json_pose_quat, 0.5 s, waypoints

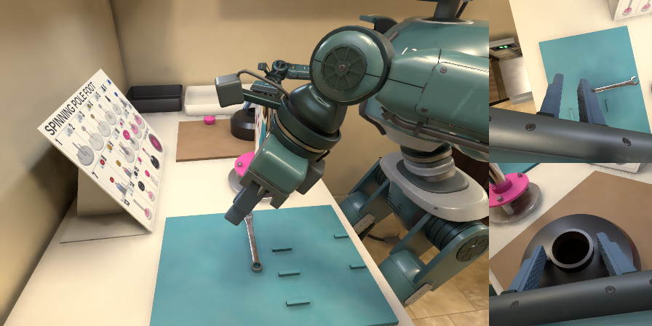R 321 -412 89, 57 66 -49, 76 -65 0, 69. L 476 289 235, 45 -21 -87, -44 -90 -1, 21. Base. Camera 517 580 477, -14 -85 -52, -99 16 0
{"right": {"position": [0.321, -0.412, 0.089], "rotation": [0.211, -0.782, -0.363, -0.460], "gripper": 0.069}, "left": {"position": [0.476, 0.289, 0.235], "rotation": [0.053, 0.941, -0.222, 0.252], "gripper": 0.021}, "base": [0.000, 0.000, 0.000]}

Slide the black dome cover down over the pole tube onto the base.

{"right": {"position": [0.321, -0.413, 0.087], "rotation": [0.209, -0.785, -0.364, -0.455], "gripper": 0.029}}
